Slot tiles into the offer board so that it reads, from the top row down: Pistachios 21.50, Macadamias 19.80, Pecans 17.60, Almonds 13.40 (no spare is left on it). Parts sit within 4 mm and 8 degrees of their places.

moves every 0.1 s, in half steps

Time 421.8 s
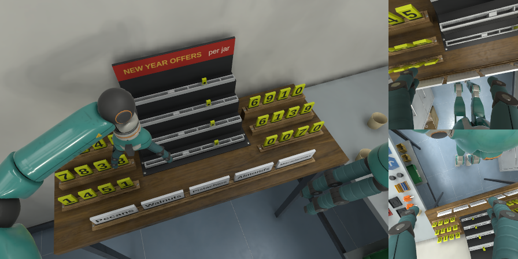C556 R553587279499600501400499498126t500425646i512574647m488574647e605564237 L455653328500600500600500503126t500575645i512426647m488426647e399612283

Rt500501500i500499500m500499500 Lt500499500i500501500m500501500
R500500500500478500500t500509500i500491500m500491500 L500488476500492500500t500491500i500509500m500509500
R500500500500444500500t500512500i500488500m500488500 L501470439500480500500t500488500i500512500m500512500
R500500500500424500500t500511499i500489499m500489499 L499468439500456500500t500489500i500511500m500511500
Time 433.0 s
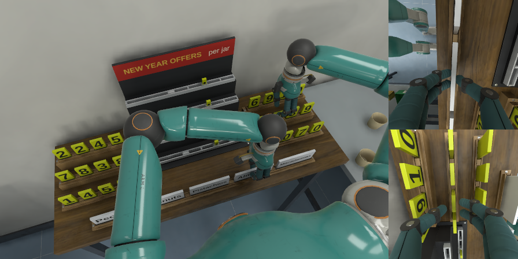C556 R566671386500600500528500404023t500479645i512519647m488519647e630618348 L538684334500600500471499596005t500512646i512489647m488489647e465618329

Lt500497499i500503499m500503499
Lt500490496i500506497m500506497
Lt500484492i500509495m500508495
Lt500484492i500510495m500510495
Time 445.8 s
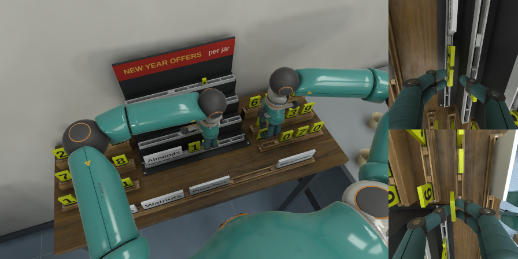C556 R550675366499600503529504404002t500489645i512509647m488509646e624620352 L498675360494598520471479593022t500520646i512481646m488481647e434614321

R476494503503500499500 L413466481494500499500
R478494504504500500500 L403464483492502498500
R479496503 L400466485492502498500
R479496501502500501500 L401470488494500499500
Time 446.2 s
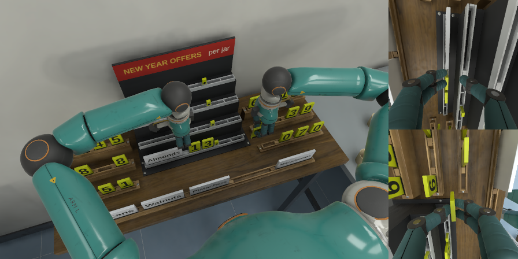C556 R545674367498600505529506404002t500489645i512509647m488509646e620620355 L477667356495599515472484595023t500520646i512480646m488480647e418611310

R479496501502500501500 L400472490494500499500
R478498500504500502500e485496508 L398476493492500498500
R478498500504500502500e480492508 L396480497492500498500
R478500500e482496509 L397484500494500499500
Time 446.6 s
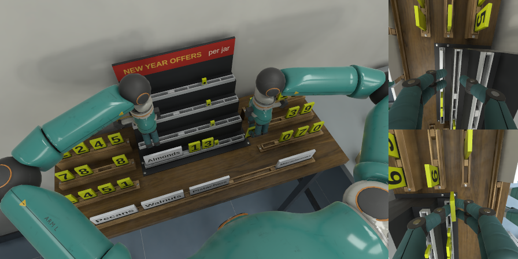C556 R540673367498600508529508404002t500489645i512509647m488509646e616620357 L455662354497599510471490595023t500520646i512480646m488480647e406610297

R478500500502500501500e479504510 L396490501494500499500
R479502498504500502500 L395494503494500499500
R479502498 L394500507494500499500
R478504495502500501500 L395508508494500499500
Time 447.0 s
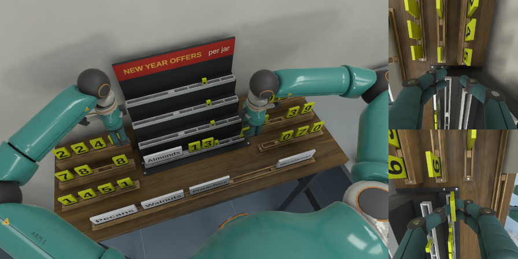C556 R535674367497600509528510405002t500489645i512509647m488509646e612621358 L432661355498600505471495596023t500520646i512480646m488480647e400611287

R478504495502500501500 L396516510494500499500e488504478
R479504496504500502500 L400520512494500499500
R484504496 L417522514496500498500
R486504497 L438522511496500498500
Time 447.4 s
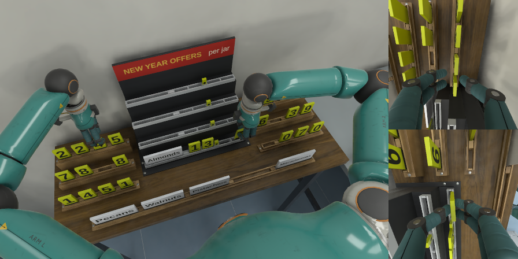C556 R531674366496599511528512405002t500489645i512509647m488509646e608622360 L412666357500600501471499596023t500520646i512480646m488480647e398613284

L468516506
L489506504
hold
hold
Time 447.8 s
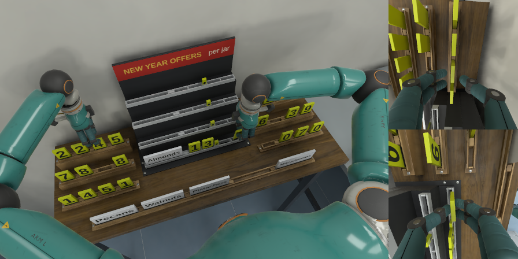C556 R530675366496599511528512405002t500489645i512509647m488509646e607622361 L409667358500600500471500596023t500520646i512480646m488480647e398614284

R497508505501502498500 L501516498t500495500i500503500m500504500
R496514512501504498500 L501530498501500503500t500494500i500504500m500505500
R497518510 L501532498t500494500i500504500m500505500
R497518505500502500500 L501524498t500494500i500504500m500505500
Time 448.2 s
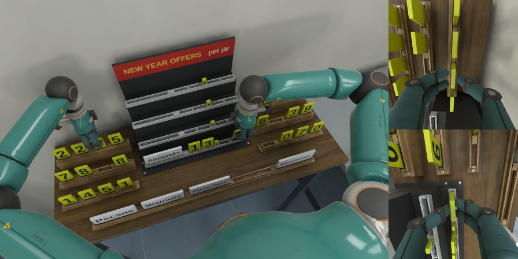C556 R530678368497599511526512404002t500489645i512509647m488509646e606623361 L410673358499600500472499596013t500514646i512484646m488485647e397615284

R499518502 L500516500t500494500i500504500m500505500
R500518500502500501500 L500510500t500494500i500504500m500505500
R499516502510500503500 L500504500t500494500i500504500m500505500
R498514504518500505500 Lt500500499i500504500m500500499
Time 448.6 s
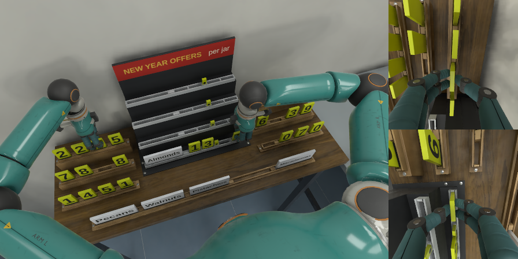C556 R529681368496599516526517405002t500489645i512509647m488509646e606625361 L410674358499600500472499596005t500510647i512487647m488488647e397616284

R498508504513500505500 Lt500495497i500502499m500504498
R499504502505500503500 Lt500489495i500506498m500508497
R499502502 Lt500484493i500509496m500512496
Lt500485492i500510495m500512495
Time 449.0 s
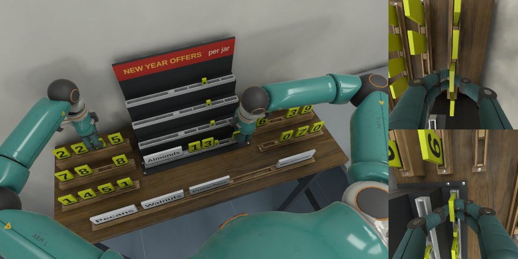C556 R529682369494598520526521406003t500489645i512509646m488509646e607626361 L410674357499600500471499596003t500508645i512488646m488489647e397616284

Rt500511495i500492497m500492497 L500496500t500485493i500511495m500513495
Rt500504498i500497499m500497499 L500480500
Rt500499500i500501500m500501500 L502460496
R500500500t500498500i500502500m500502500 L516450481t500486493
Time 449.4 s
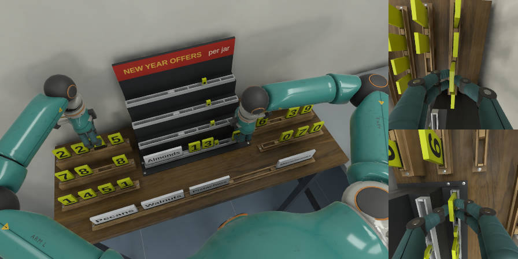C556 R529682369494598520526521406006t500487646i512510646m488510646e607626361 L410669357499600500471499596003t500508645i512488646m488489647e397615284

R500500500t500497500i500504500m500504500 L535448466
Rt500497500i500504500m500504500 L559452463502500501500
R500494500t500493500i500509500m500508500 L580458466
R500474500m500507500 L593466475503500499500e508478506
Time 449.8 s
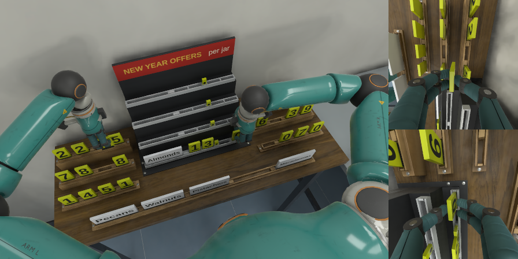C556 R529681369494598520526521406017t500481646i512516646m488516646e607626361 L424659349499600502471498596003t500508645i512488646m488489647e396610280

R504458502t500496500 L596472483e512478515
R521462504498500499500 L599478490502500501500
R538476505496500498500 L600484492502500501500
R551484506494500499500e549482478 L603486496
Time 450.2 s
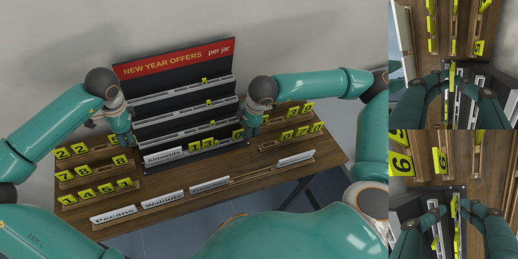C556 R535674370495598519526520405023t500479646i512520646m488519646e611622359 L446654347498600504471495596003t500508645i512488646m488489647e400606286

R560492506492500498500e556482472 L602492498503500499500
R563496505493500496500e557486471 L603494500
R563498503493500496500e554490469 L602498502
R561498504494498499500e551488465 L600500506502500501500
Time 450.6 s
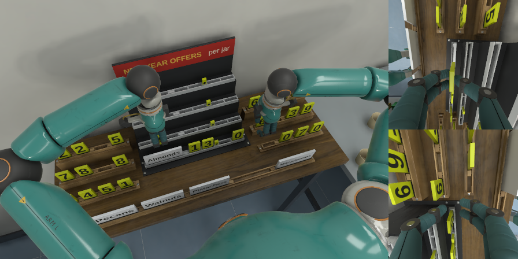C556 R548673370496599513526514405023t500479646i512520646m488519646e623618353 L468653348498600505471494596003t500508645i512488646m488489647e409604298

R561500504494498499500 L601504508
R563502505495500497500 L602508511503500499500
R563502505493500496500 L599516512503500499500
R561502504492500498500 L597518516504500500500
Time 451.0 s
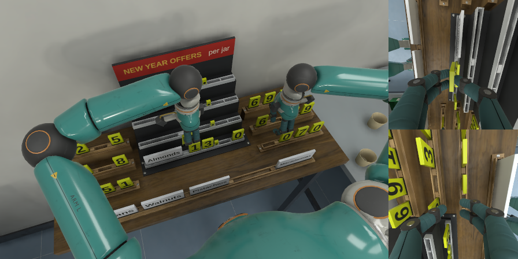C556 R562673371498600509527509404023t500479646i512520646m488519646e633616345 L490656350497600507471492595003t500508645i512488646m488489647e423603311

R563504505494500499500 L597524517
R563504505495500497500 L595532521503500499500
R561504504493500496500 L590540525
R561506504492498498500 L579552531504500500500
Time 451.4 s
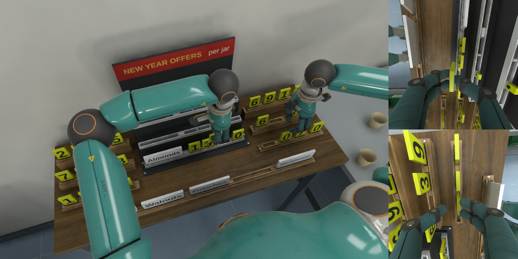C556 R576674372499600504528504404023t500479646i512520646m488519646e641613336 L510663355497600509471490595003t500508645i512488646m488489647e441606322

R561508504494498499500 L566562533
R551510506496500498500 L543562531
R536510505496500498500 L523552525
R519506503 L508530515503502499500
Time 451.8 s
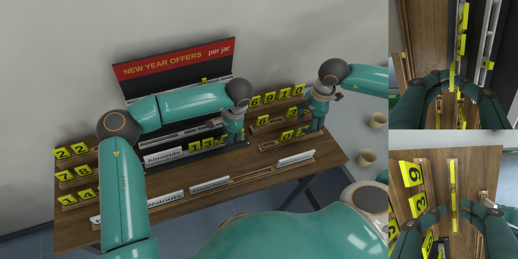C556 R586676373500600500528500404023t500479646i512520646m488519646e646611329 L519675361497599510471489595003t500508645i512488646m488489647e451613327

L502510505
hold
hold
hold
R500516500498500499500t500505500i500496500m500496500 L497508510498502499500
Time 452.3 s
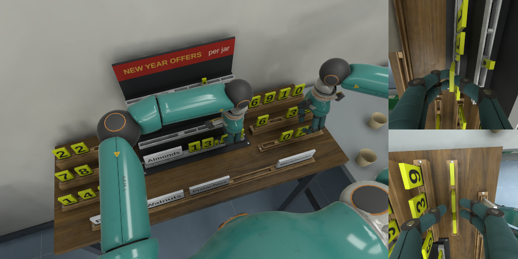C556 R586676373500600501528501404023t500479646i512520646m488519646e646611329 L519676362497599511472488595003t500508645i512488646m488489647e452614327

R503532499t500506500i500495500 L495514518496504500500
R503534499t500506500m500496500 L497518514496502500500
R500524500t500506500i500495500m500496500 L501518507498500499500
R498514499t500506500i500495500m500496500 L499518502
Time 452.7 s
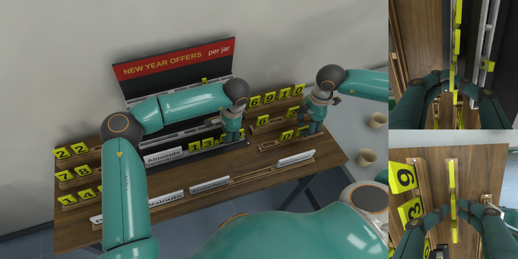C556 R586682373500600500529500404012t500486646i512515647m488515646e646613330 L518679364498600509473491596003t500508645i512488646m488489647e452617327

R500508500t500506500i500495500m500496500 L499518502503500499500
Rt500506500i500495500m500495500 L498516504513500502500e498494499
Rt500501500i500499500m500495500 L500512504521500506500
Rt500506497i500496498m500497498 L500506504517500506500
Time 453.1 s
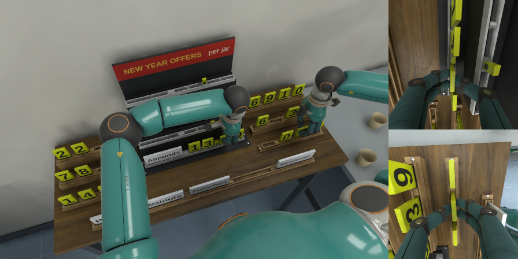C556 R586683373500600500528500404005t500490647i512512647m488512647e646613330 L518683365496598517474482595003t500508645i512488646m488489647e452616327

Rt500512494i500491496m500493496 L499502502
Rt500516492i500488495m500490495
hold
R500496500i500488495m500489496 Lt500489495i500508497m500510496
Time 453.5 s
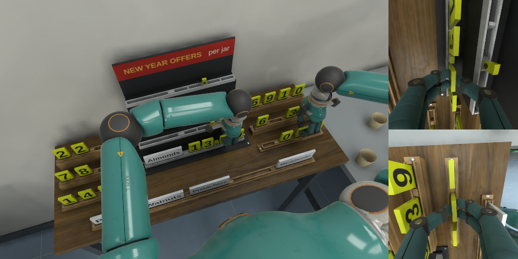C556 R586683373500600500528500404002t500491645i512511647m488512646e646613330 L518683365494598520474480594003t500509646i512488646m488489646e452616327

R500480500 Lt500496499i500503499m500503499
R501460498 Lt500501500i500499500m500499500
R500448491 Lt500502499i500498500m500498500
R501444480502500501500 Lt500503499i500496500m500496500
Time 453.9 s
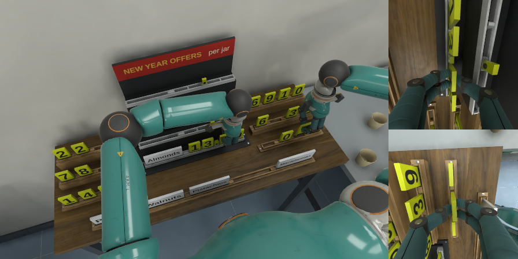C556 R586676372500600500528500404002t500491645i512511646m488511646e646611329 L518683366494598520474479594007t500511646i512487646m488488647e452616327

R493438474 L500500500t500503499i500495500m500496500
R481434470502500501500 L500494500t500509500i500492501m500492500
R466438474502500501500 L500474500i500495501m500495500
R454446477502500501500 L495456497i500498500
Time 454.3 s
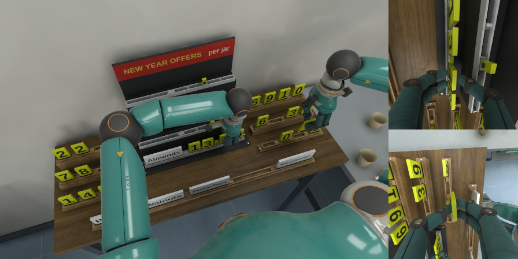C556 R582662366499600502528502404002t500491645i512511646m488511646e646608327 L518681366494598520474479594021t500519646i512481646m488481647e452615327

R442454477502500501500e471500539 L471460483498500499500m500499500
R434464480502500501500e461502550 L442474464496500498500
R428472486503500499500e453502557 L422484450495500497500
R425478489e447504561 L415490442494498499500i500499501
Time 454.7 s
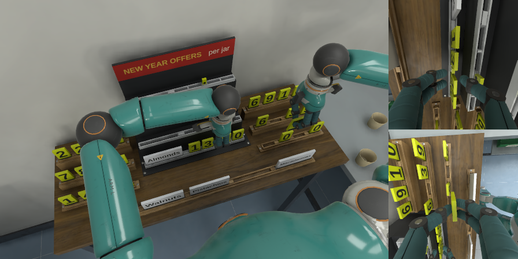C556 R568654362499600504528504404002t500491645i512511646m488511646e639608337 L507674359496598518474481595023t500521646i512481646m488481647e440610322

R424486491502500501500 L415494437494498499500
R422490494504500502500 L415494437494500499500
R423492497 L415494437494500499500
R423496497502500501500 L413496436494500499500e419490434
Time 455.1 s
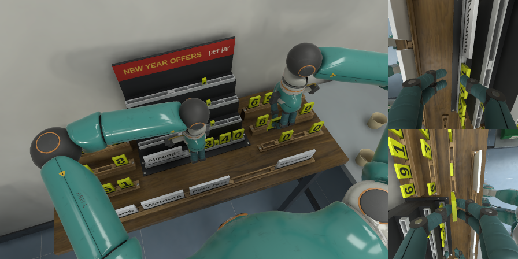C556 R551651360498600505528506404002t500491645i512511646m488511646e624609350 L488673345497599514473485595024t500521646i512480647m488480647e421610311

R422500499504500502500 L415498437494500499500
R421504501 L415498437492498498500
R420506502504498502500 L415500437492498498500
R422508503 L415502437494500499500
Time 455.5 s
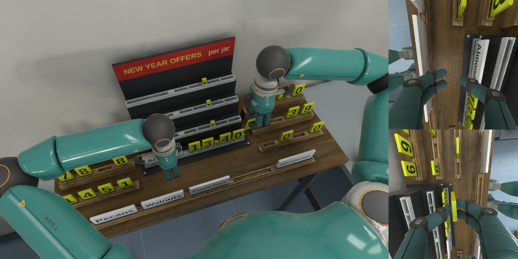C556 R534652360498600507529508405002t500491645i512511646m488511646e608611358 L470672331498600510472490595024t500521646i512480647m488480647e404609293

R423510506504500502500 L415502437494500499500
R424512509 L413502436494500499500e454492387
R425514511504500502500 L415504437494500499500e465490384
R424516513 L415506437494498499500e471492376
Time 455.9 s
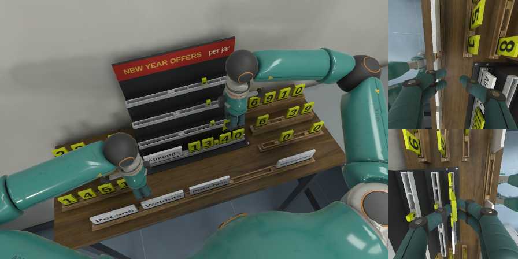C556 R517654362497600509529510405002t500491645i512511646m488511646e591612363 L451673317499600506472494596024t500521646i512480647m488480647e393608268

R427520517504500502500 L414510439494498499500e483494377
R431522521504500502500 L415514442494500499500
R445520524 L430516451494500499500
R461518523 L446518466
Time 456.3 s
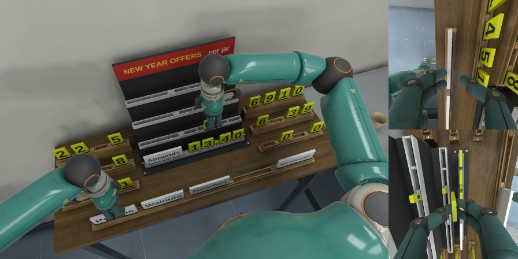C556 R503659367497599511529511405002t500491645i512511646m488511646e578614364 L434676304500600501471499596024t500521646i512480647m488480647e391606243

R481510515502500501500 L472512484497500501500
R493504505 L491504495
hold
hold
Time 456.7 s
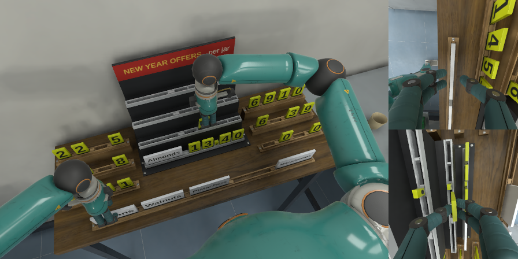C556 R500660369497599511528512405002t500491645i512511646m488511646e575615364 L430677302500600500471500596024t500521646i512480647m488480647e391606239

R499508506499502502500 L503518499t500495500i500505500m500504500
R497516514497506501500 L504532497i500506500m500505500
R498518513 L503532499t500495500i500506500m500505500
R497518505 L500524500t500495500i500506500m500505500
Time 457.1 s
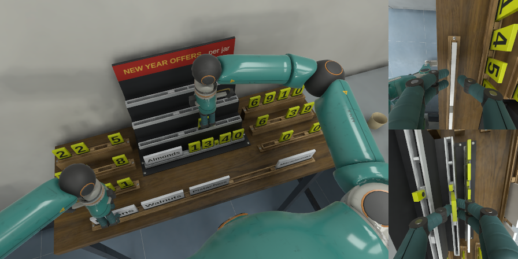C556 R499663371496599510526511404002t500491645i512511646m488511646e575616364 L431682302500600500471500596014t500516646i512485647m488485647e391607241

R499518502 L500516500t500495500i500506500m500505500
R500518500 L501508498t500495500i500506500m500505500
R499516502512500504500 Lt500495500i500506500m500505500
R499514506521500506500 Lt500499500i500501499m500505500
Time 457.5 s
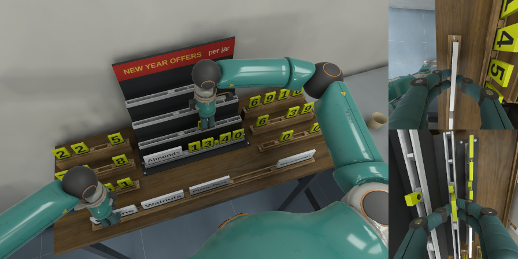C556 R499667371495599513526514404002t500491645i512511646m488511646e576618364 L431684301500600500471500596005t500512646i512490648m488489647e391607241

R500508504515500505500 Lt500496498i500504498m500503499
L499502502t500490495i500509496m500506497
L499502502t500484492i500512495m500510495
Li500513495m500511495
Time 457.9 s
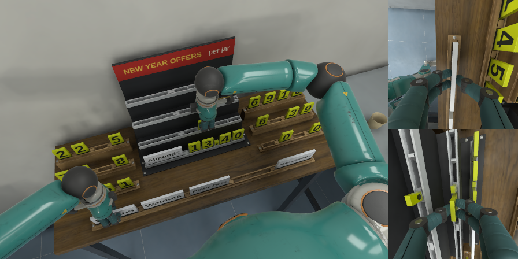C556 R499667372493598520525521406002t500491646i512510646m488511646e577618364 L431684301500600500471500596003t500511645i512491647m488491647e391607241

Rt500511495i500491497m500492497 L500496500t500485493
Rt500504498i500497499m500497499 L500480500
Rt500499500i500501500m500501500 L500460504
R499500502t500498500i500502500m500502500 L500450513i500513494
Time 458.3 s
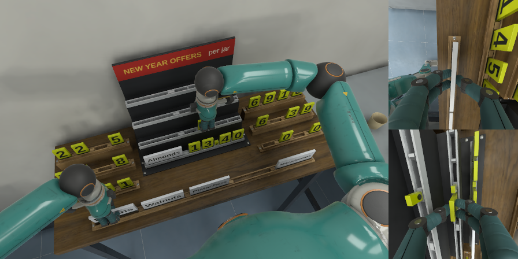C556 R499667372493598520525521406005t500489646i512511646m488511646e577618364 L431680302500600500471500596003t500511645i512491647m488491647e391607240

Rt500498499i500504500m500504500 L503450524503500499500
Rt500497499i500504500m500505500 L512452538
R500494500t500491499i500508500m500509500 L520454550503500499500
R502474501t500492500i500506500m500505500 L528460556504500500500
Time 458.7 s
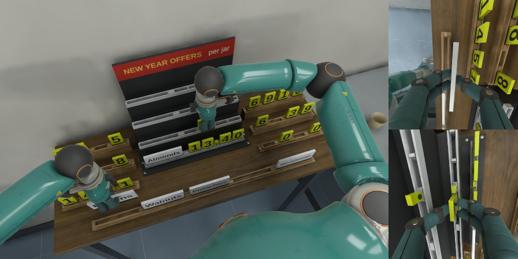C556 R499667372493598520525521406014t500485645i512516646m488517646e577618364 L433670309500600502471498596002t500511645i512491647m488491647e391606247

R505456503 L531468558504500500500e502496566
R530462506498500499500e526474497 L535474560504500500500e507492571
R559480512493500496500 L537478559504500500500
R580492515491498495500 L539482560504500500500
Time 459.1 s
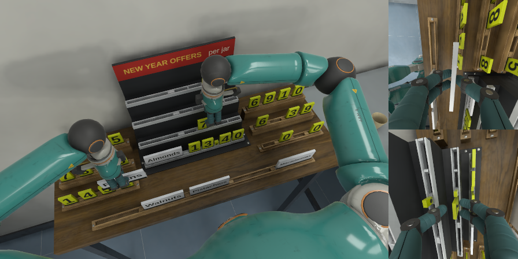C556 R505660373494598518526519405023t500479645i512520646m488520646e582614364 L440664322500600505471495596002t500511645i512491647m488491647e392605262

R589502518490498497500 L541484561505500498500
R593510520490498497500 L541486561505500498500
R592514517489498495500 L542488559504500500500
R592516517489500495500 L542492559504500500500
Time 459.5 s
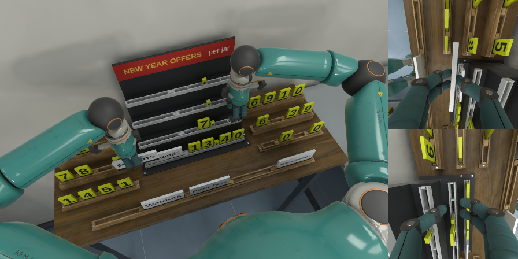C556 R525661377497599511528511405023t500479645i512520646m488520646e600616362 L449660336501600508471492595002t500511645i512491647m488491647e397606278

R589520518488500496500 L542494559505500498500
R589526518488498496500 L544496560505500498500
R586530516491498495500 L543498557504500500500
R569532515493500496500 L537504546504500500500
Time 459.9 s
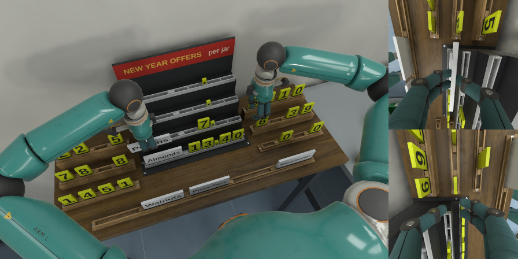C556 R545667381499600503529503404023t500479645i512520646m488520646e616618356 L458660349502599511471490595002t500511645i512491647m488491647e403606291

R548530511495500497500e533502483 L530506533e524496532
R524518505496500498500 L516506517
R506506501
L500500500
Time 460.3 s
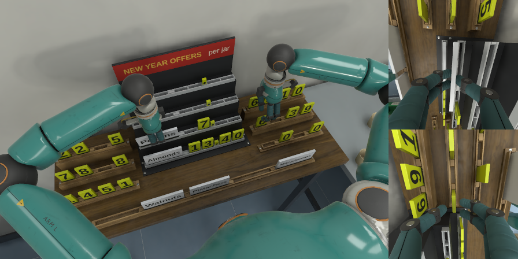C556 R552671382500600500529500404023t500479645i512520646m488520646e620618354 L463661354502599513471488595002t500511645i512491647m488491647e407606296

R500500500
R500502500t500504500i500497500m500497500 L499500502
R500516500t500505500i500496500 L495506515498498499500
R499532497t500505500m500497500 L493514528496494500500
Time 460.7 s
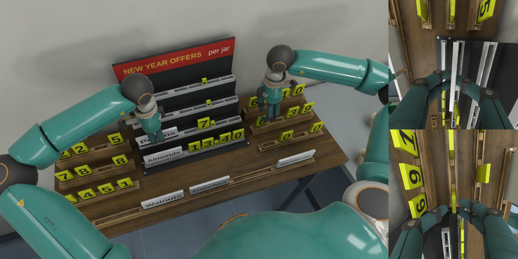C556 R552672382500600501529500404018t500482645i512518646m488518646e620619354 L462661355502599512471489595002t500511645i512491647m488491647e407606297

R500532500497500501500t500505500i500496500m500497500 L495518524
R500524500t500505500i500496500m500497500 L495516513
R500516500500500500500t500505500i500496500m500497500 L498514504
Rt500505500i500496500m500497500 L498514499502500501500
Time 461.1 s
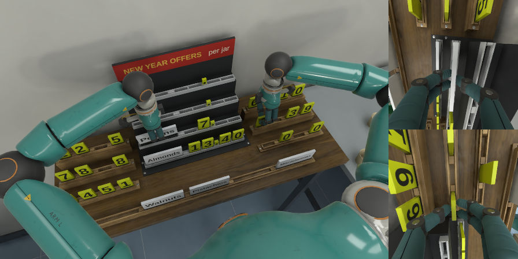C556 R552678382500600500529499404008t500488645i512513646m488514646e620621354 L461665358501599511469490594002t500511645i512491647m488491647e408608299

R500504500t500505500i500496500m500497500 L500514500501500503500
Rt500499500i500501500m500496501 L501514503502500505500
Rt500501500i500499500m500501501 L504514506511500510500
Rt500507497i500495498m500497498 L504514506518500513500
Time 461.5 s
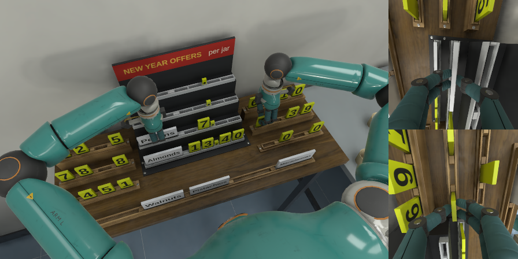C556 R552678382500600500529500404006t500489646i512513647m488513647e620621354 L461668359497599514469486594003t500511645i512491647m488491646e409609300

Rt500513494i500491496m500493496 L503508504513500509500
Rt500515492i500488495m500489495 Li500511495m500511495
Rt500514493 L499500502
hold
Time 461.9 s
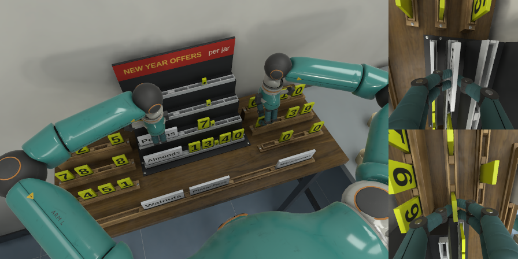C556 R552678382500600500529500404002t500492645i512512646m488512646e620621354 L462669359493598520470479593003t500511646i512491646m488491646e409609300

R500496500t500513494 Lt500488495i500508497m500508497
R500480500 Lt500496498i500503499m500503499
R498462499 Lt500501500i500499500m500499500
R490460493502500501500 Lt500502500i500498500m500498500
